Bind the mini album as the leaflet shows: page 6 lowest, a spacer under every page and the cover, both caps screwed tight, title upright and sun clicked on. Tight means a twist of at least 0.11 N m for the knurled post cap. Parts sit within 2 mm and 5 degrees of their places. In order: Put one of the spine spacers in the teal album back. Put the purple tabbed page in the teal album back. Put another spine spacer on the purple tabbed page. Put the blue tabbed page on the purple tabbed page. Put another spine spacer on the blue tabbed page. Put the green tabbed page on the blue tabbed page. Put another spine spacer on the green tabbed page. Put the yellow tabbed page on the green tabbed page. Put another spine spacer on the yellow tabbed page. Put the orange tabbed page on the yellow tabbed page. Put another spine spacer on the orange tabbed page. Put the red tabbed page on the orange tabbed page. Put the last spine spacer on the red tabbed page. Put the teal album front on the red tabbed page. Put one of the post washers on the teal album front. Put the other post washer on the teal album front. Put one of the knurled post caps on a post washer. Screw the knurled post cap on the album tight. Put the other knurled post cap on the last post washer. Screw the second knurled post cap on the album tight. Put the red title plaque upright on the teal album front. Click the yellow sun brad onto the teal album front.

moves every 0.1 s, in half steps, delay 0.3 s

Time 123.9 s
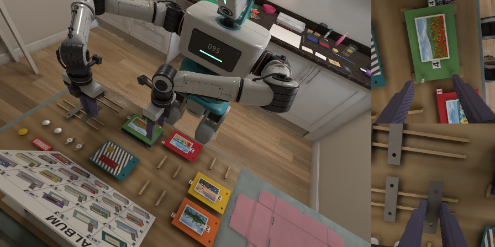C552 R447658361499600500587501450023e435583434 L511653342499600500549501587070e583569328

R600490482 L585508429
R601492483 L584508428
R601492483 L584508428e580506491
R600492482 L584506428e579502498
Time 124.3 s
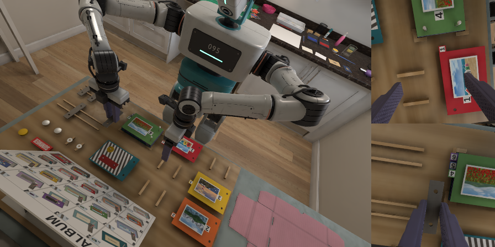C552 R469656356499600500587501451023e439581424 L529654326499600500549500587107e602570322

R598492482 L584506428
R596492482e544488441 L584506428
R592494483e545488445 L584508428
R571502487 L583508430
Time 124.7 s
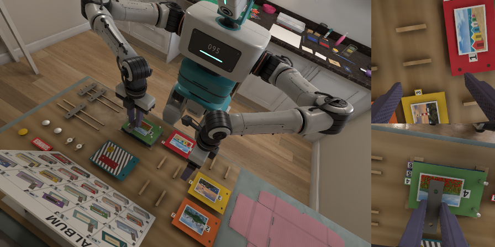C552 R491654352499600500587501451023e446580412 L547656310500600501549500587108e620572320

R548508493 L579512433
R522508496 L560520450
R508502499 L537524469
R500500500 L516518485
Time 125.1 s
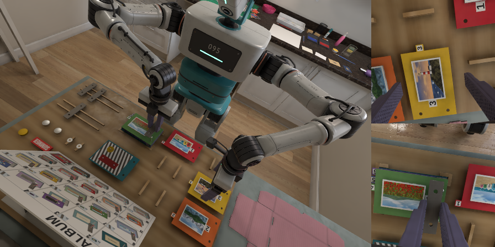C552 R507654349499600500587501451023e454578402 L565658294500600501549499587108e633575322

L503506495
hold
hold
hold
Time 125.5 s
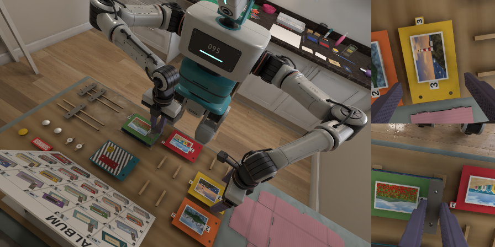C552 R508655349500600500587500451023e454579401 L570662290500600501549499587108e636577322

R497500494
R497502492
R499508494
R500516498 L500502500
R500528500 L500514500
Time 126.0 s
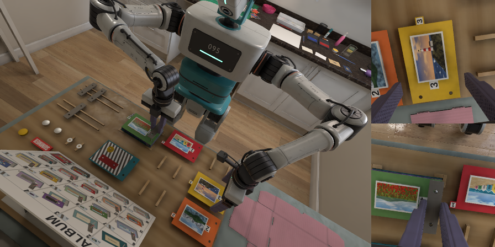C552 R507655349500600500587500451023e454579401 L570662290500600500549499587108e636577322

R500538500 L500528502
R500538500 L500532502
R500530500 L500524500498500500500
R500518500 L500514500
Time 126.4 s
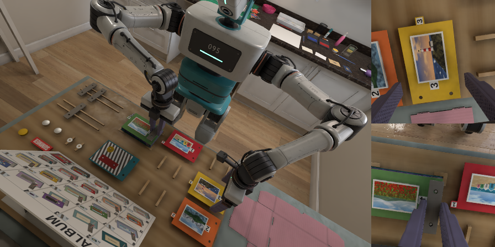C552 R507659348500600500587500451023e455582400 L570663290500600500549500587108e636579322

hold
hold
R500498500500500502514 L500498500500500500460
R500498500500500502510 L500498500500500500460
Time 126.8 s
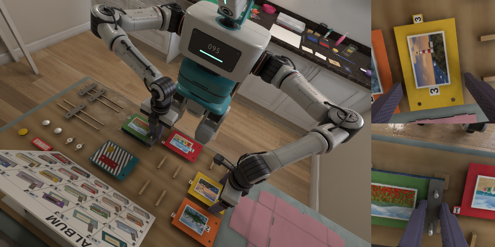C552 R507665348500600500587500451023e455584400 L570668290500600500549500587108e635580321

R500500500500500500500 L500500500500500500460
L500500500500500500460
R500496500 L500498500500500500490
R500476500 L500484500500500500490
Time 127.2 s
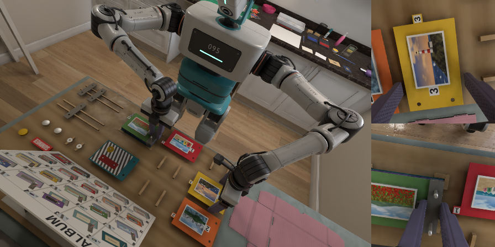C552 R507665348499600500587501451033e455584400 L570668290500600499549500587096e636580321

R496456503e498472509 L498464502500500500490e503480504
R475446517e480466526 L484444513e495470505
R449448534500500500503e462472550 L467438529e486468503
R426472550e448488569 L442456549e465476496
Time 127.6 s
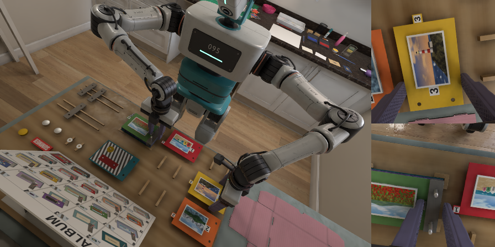C552 R507663348499600500587501451033e455583400 L570667290500600499549500587095e636580321

R413496559e442502582 L423482565502500500500e450482493
R406508562e445508589 L415496571
R406508562e450512595 L415498571
R406508564e459512597 L416498574
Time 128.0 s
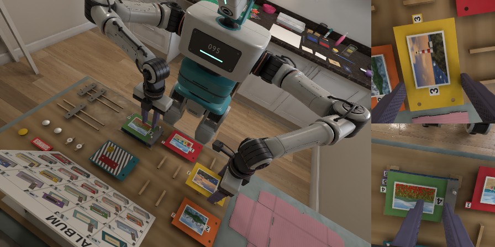C552 R495653356499600500587500451033e444578415 L561655298500600499549500587095e629573321

R406508564e469512595 L416498574
R406506562e475514598 L416498572
R408506562e483514597 L415496571
R408508562 L415496571
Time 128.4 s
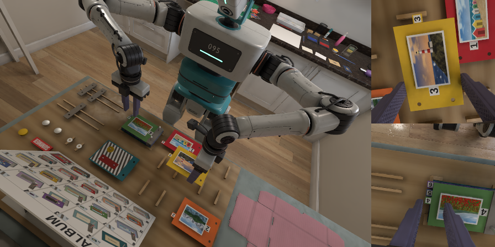C552 R474655370500600500587500451036e435581437 L543655314500600500549500587095e613570321

R408508562 L416498572
R408508562 L416498572
R413510559 L415498571
R435520545 L415496571
